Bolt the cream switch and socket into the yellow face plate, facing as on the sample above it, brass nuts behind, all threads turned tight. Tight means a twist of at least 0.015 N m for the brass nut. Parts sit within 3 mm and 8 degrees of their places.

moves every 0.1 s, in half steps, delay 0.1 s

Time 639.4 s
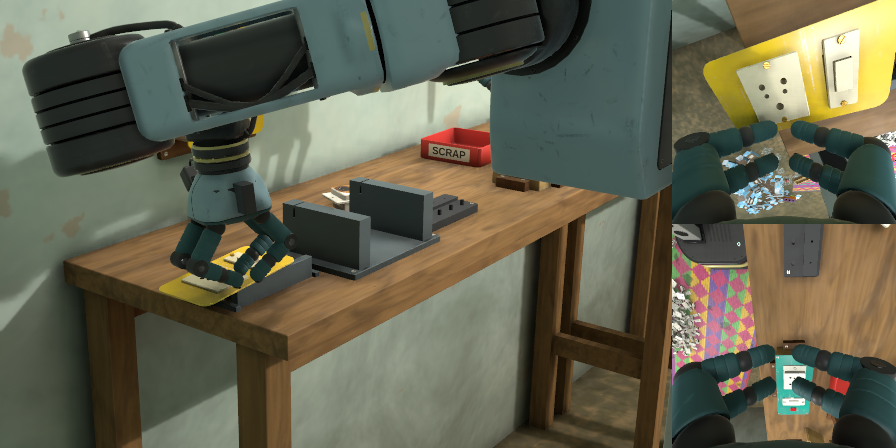C518 R565572621500600500421500561014t519485609i519515609m481515609r481485610e637518590 L474600507511599497582493557012t519514609i519486609m481487609r481514609e460535437

hold
L503502503498492501500
L506502508497454497500
L512500517496412495500
L513500520495378493500
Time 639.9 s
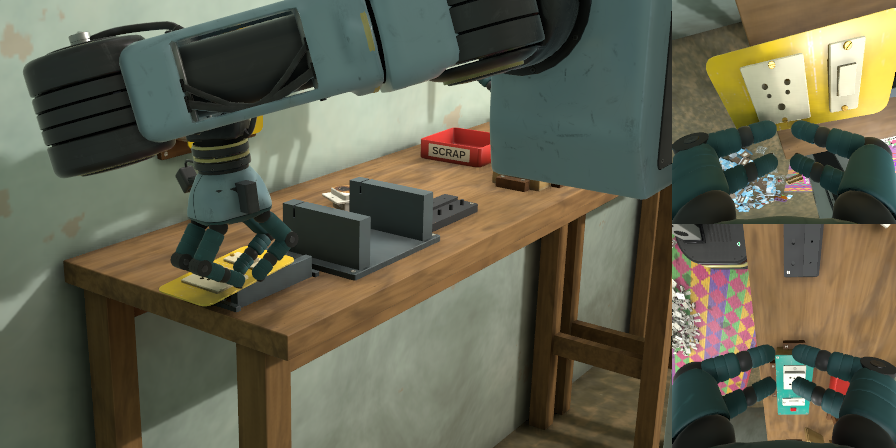C518 R565572621500600500421500561014t519485609i519515609m481515609r481485610e637518590 L475600508513599499562493578012t519514609i519486609m481486609r481514609e460536437

L512500523494362492500
L508500523494356492500
L504500524494354492500
L500500524492354492500
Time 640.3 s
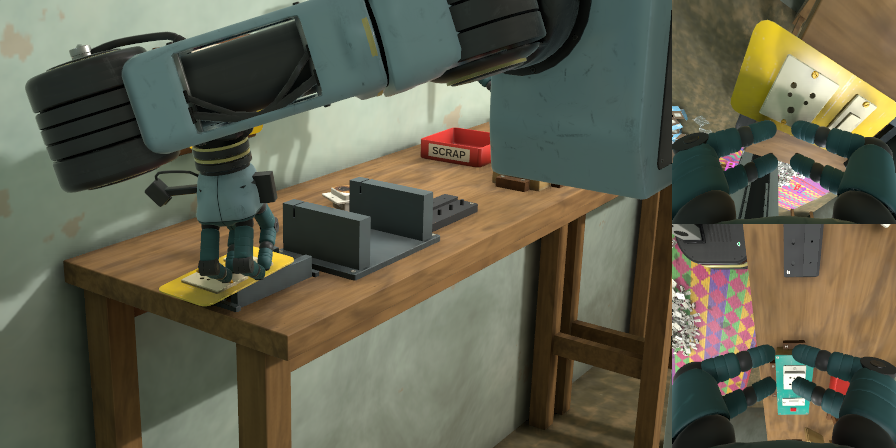C518 R565572621500600500421500561014t519485609i519515609m481515609r481485610e637518590 L476600511515599506497494600012t519514609i519486609m481486609r481514609e461538436

L495500524494354492500e503502472
L492500521494354492500
L488500518494354492500
L484502514494352492500
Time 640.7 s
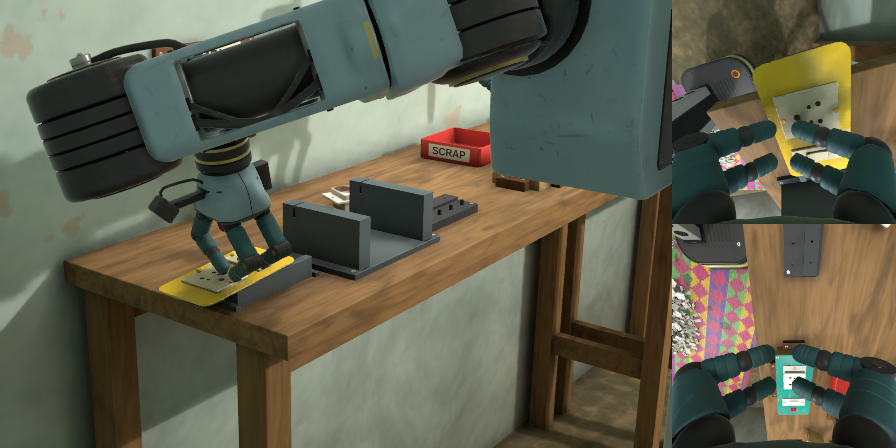C518 R565572621500600500421500561014t519485609i519515609m481515609r481485610e637519590 L474600515511598514426499567012t519514609i519486609m481486609r481514609e461539435

L481502511494352492500
L481504506494352492500
L479502503494354492500
L481502497494354492500
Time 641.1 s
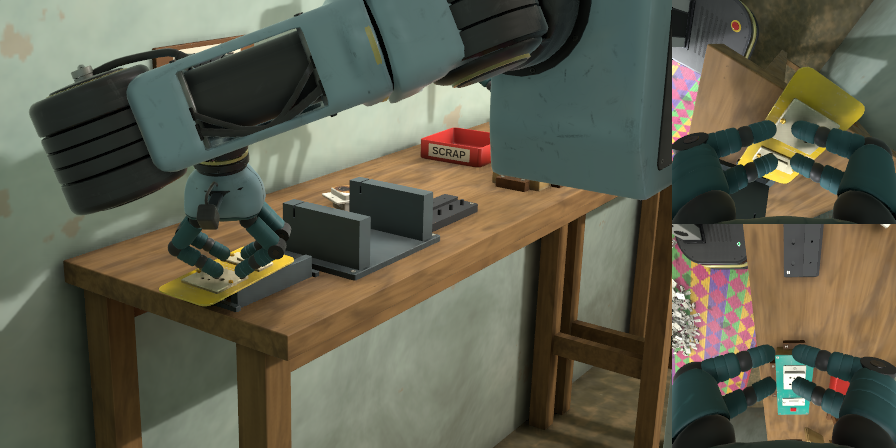C518 R565572621500600500421500561014t519485609i519515609m481515609r481485610e637519590 L470600516502599516402505481012t519514609i519486609m481486609r481514609e462541434

L482502493494354492500e505504481
L485504487494352492500
L487504486494358492500
L493508488495386493500
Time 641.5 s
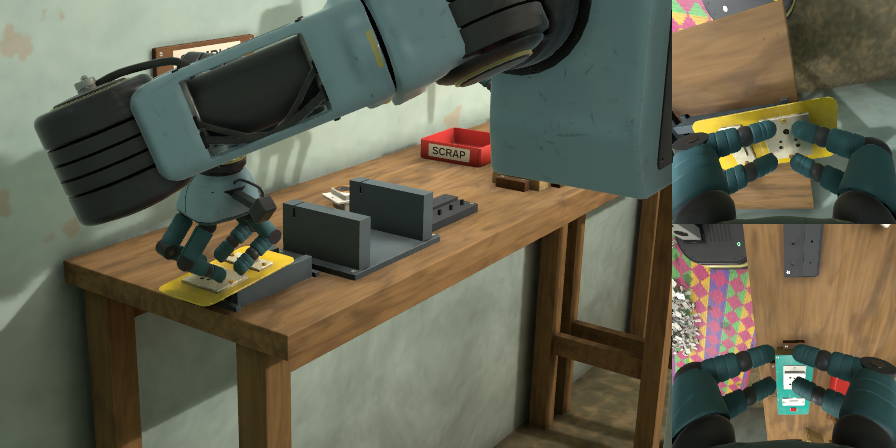C518 R565572621500600500421500561014t519485609i519515609m481515609r481485610e637518590 L467600514495599512445507416012t519514609i519486609m481486609r481514609e463543435

L497512493497422497500
L500512496497456499500
hold
hold
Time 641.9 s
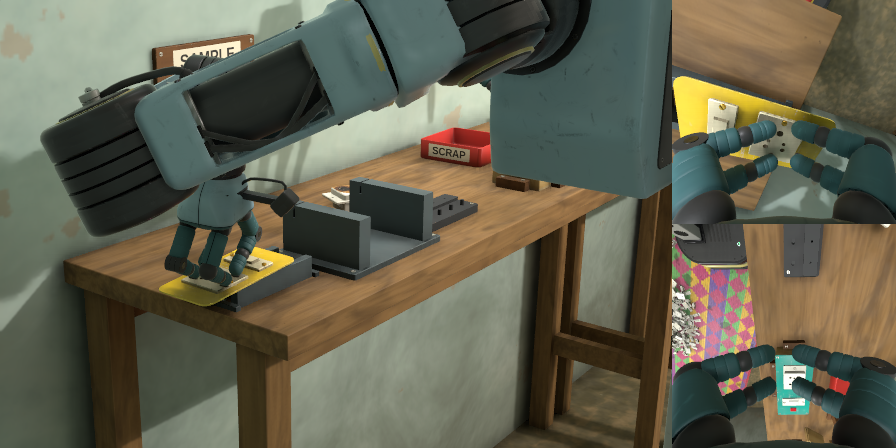C518 R565572621500600500421500561014t519485609i519515609m481515609r481485610e637518590 L466602513494599509469506405012t519514609i519486609m481486609r481514609e463545435

hold
hold
hold
Lt500495499i500505500m500505500r500495500
